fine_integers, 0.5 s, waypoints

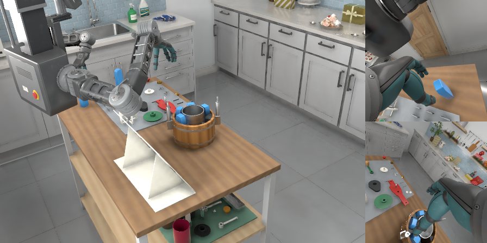R 401 -400 394, 0 0 -100, 98 17 0, 96, tips 15 -12 123, 21 106 124, 4 106 125, -13 107 122. L 314 225 199, 1 0 -100, 95 32 1, 64, tips 15 -7 124, 24 -86 125, 7 -86 125, -10 -41 66. Base. Camera -696 -1603 1035, 61 61 -51, 68 -73 -6
40051,-39979,39385,-20179,-24050,2,9600,1495,-1205,12306,2110,10566,12423,396,10634,12532,-1254,10670,12162,31355,22473,19884,18267,25466,68,6411,1485,-706,12428,2352,-8604,12534,661,-8631,12545,-987,-4062,6554,0,0,0

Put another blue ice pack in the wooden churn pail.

40074,-39991,39403,-20185,-24055,14,9600,1492,-1200,12307,2112,10562,12425,393,10631,12533,-1256,10666,12164,29920,23591,16651,19234,24778,47,6448,1502,-684,12428,2351,-8622,12534,659,-8649,12547,-991,-4088,6524,-7,-8,-1
